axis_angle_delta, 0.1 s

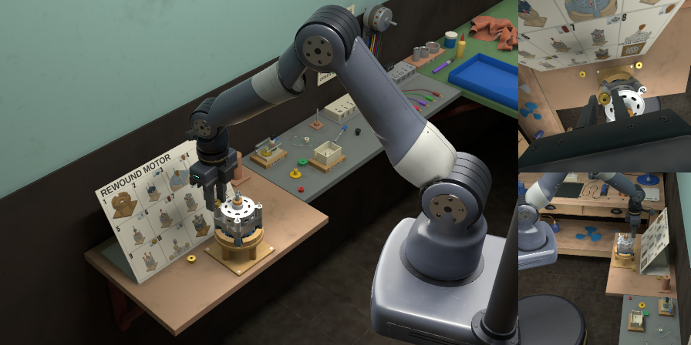R 566 -43 158, 0 0 -100, -29 -96 0, 27. Base. Camera 54 1064 1189, 27 -74 -62, -94 -34 -1

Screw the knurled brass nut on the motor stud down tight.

position: 0.0 0.0 -0.1; rotation: 0.04 0.09 -1.00 0.2; gripper: 1.0
base: 0.0 0.0 0.0
